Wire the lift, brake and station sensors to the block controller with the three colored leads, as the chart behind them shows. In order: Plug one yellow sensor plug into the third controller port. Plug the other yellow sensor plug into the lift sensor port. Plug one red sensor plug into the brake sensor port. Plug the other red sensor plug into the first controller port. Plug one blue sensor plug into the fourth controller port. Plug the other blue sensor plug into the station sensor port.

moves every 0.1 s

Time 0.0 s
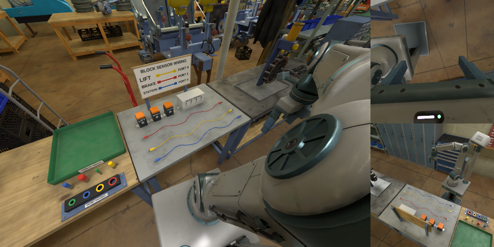C549 R583589324499600500593501537110e530523255

hold
B499500497
B498500490
B495500480
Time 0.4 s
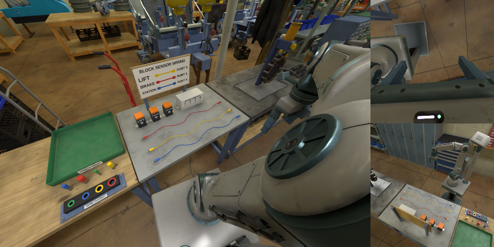C549 R583589324499600500593501537110e530523255

B492500469
R501500499 B490500459
B488501450
B486501443
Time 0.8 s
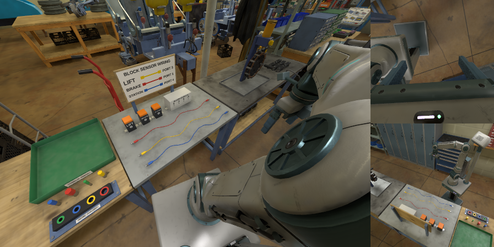C549 R583589324499600500593501537110e530523256

B484501437
B482501432
B481501426
R500500499 B481501422
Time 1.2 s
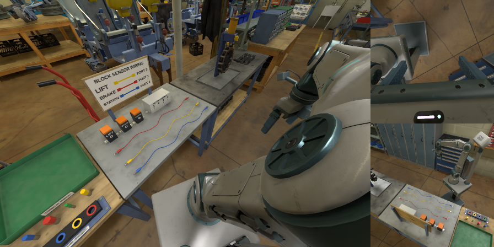C549 R583589324499600500593501537110e530523256

B480502419
B479502418
B479502419
B480502421
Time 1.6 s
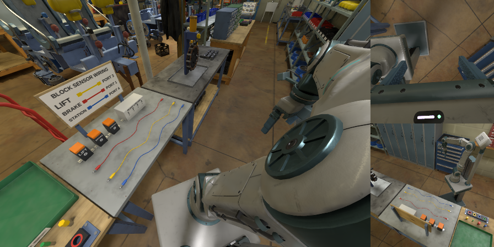C549 R583589324499600500593501537110e530523256

B481502424
B482502428
B483502434
B485501440
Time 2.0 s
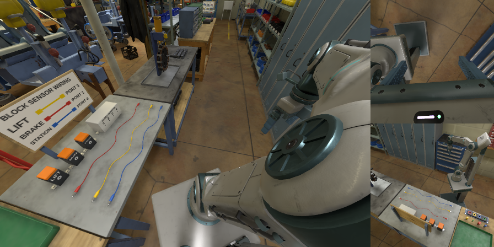C549 R583589324499600500593501537110e530523256

B487501448
B489501455
B491501463
B493501473
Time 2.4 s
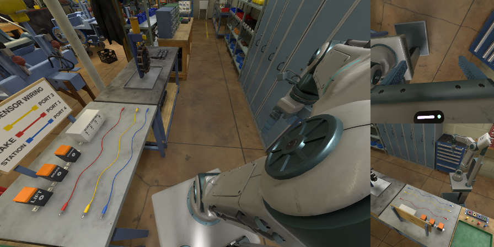C549 R583589324499600500593501537110e530523256

R499500501 B495501483
B499501492
B507501493
B519500485
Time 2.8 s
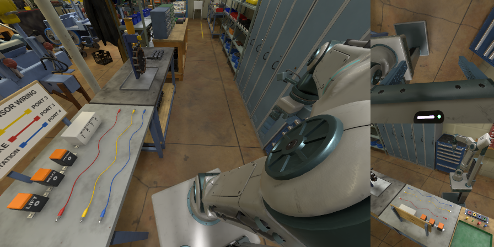C549 R583589324499600500593501537110e530523255

B534500471
B546499458
B555498451
B559497447
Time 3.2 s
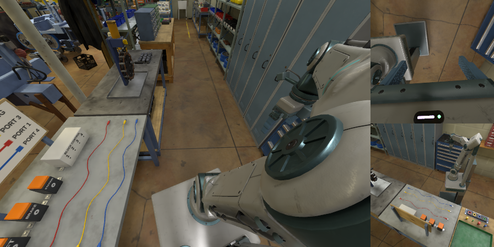C549 R583589324499600500593501537110e531523252

R501500500 B558497448
B554497453
B546497460
B535498470
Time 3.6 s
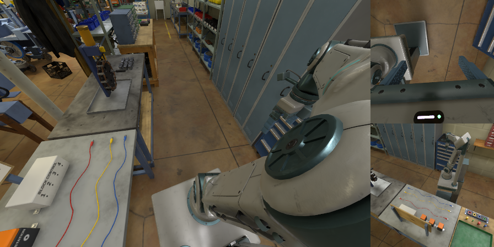C549 R583589324499600500593501537110e530523255

B521499483
R500500499 B507499497
B501499508
B502499518
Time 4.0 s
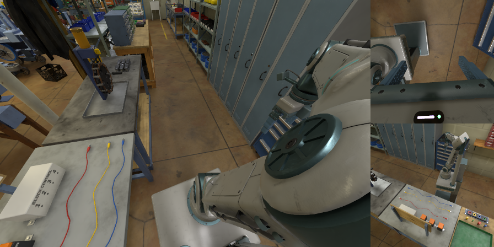C549 R583589324499600500593501537110e530523256

B505499527
B507499535
B508499543
R500499500 B510499550
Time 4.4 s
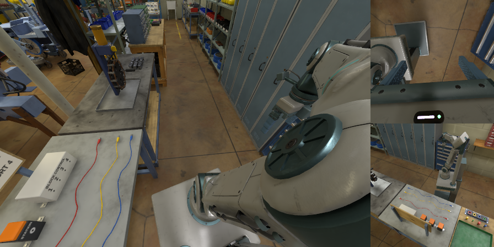C549 R583589324499600500593501537110e530523255

B512500557
R499500501 B513500564
B514500570
B515500575
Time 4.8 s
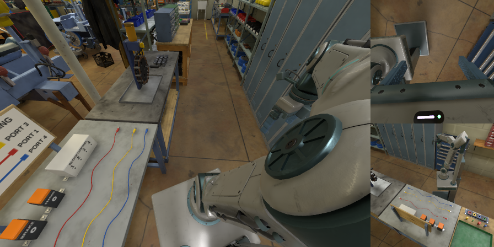C549 R583589324499600500593501537110e530523255

B516500580
B517500583
B517501586
B517501588
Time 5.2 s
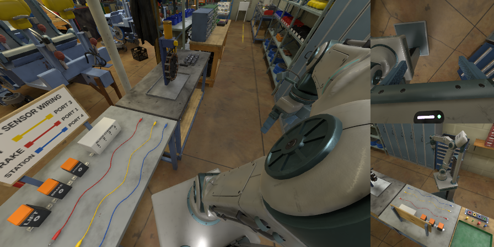C549 R583589324499600500593501537110e530523254

B517501588
B517501585
B517501584
B516501581
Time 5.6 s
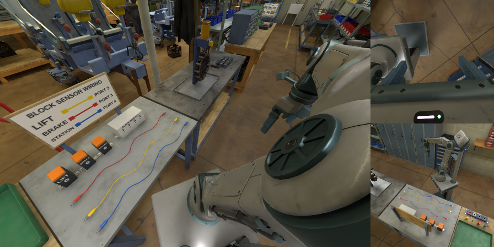C549 R583589324499600500593501537110e530523254

B515501577
B515501572
B514501566
B512500559
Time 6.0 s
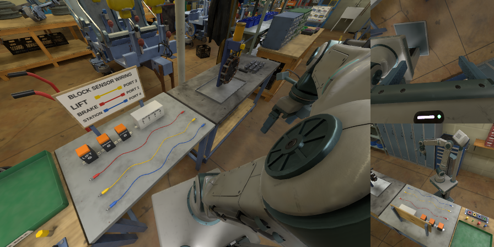C549 R583589324499600500593501537110e530523254

B510500551
B509500543
B507500534
B505500525
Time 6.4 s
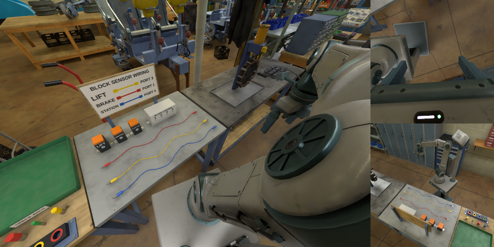C549 R583589324499600500593501537110e530523255

R501500499 B503500515
B502500506
hold
hold
